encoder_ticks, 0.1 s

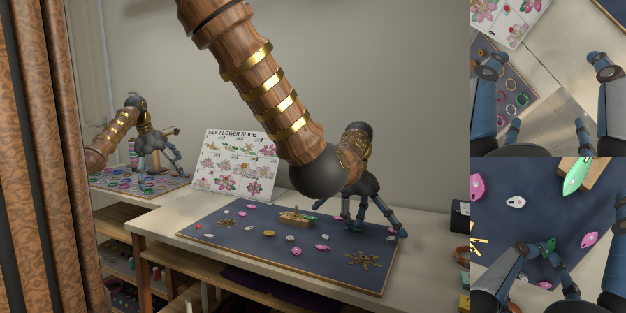R joints 51 30 -58 79 25 -96 22, 678 -383 34, 0 0 -100, 96 -27 0, 12, tips 0 -15 180, 146 0 157, 0 17 180, -146 0 157. L joints 6 0 10 120 5 -100 76, 582 354 144, 34 0 -94, 0 -100 0, 195, tips 0 110 179, 110 0 179, 0 -110 179, -110 0 179. Torso joints 491. Base. Camera -298 -603 470, 81 55 -21, 55 -83 -4
2625,2391,1392,2950,2336,956,2293,12,0,-15,180,146,0,157,0,17,180,-146,0,157,2118,2045,2157,3416,2110,906,2915,195,0,110,179,110,0,179,0,-110,179,-110,0,179,491,0,0,2048

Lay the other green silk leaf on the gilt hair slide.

2625,2391,1392,2950,2337,956,2293,6,0,-8,179,146,0,157,0,17,178,-146,0,157,2118,2045,2157,3415,2110,906,2915,195,0,110,179,110,0,179,0,-110,179,-110,0,179,491,0,0,2048
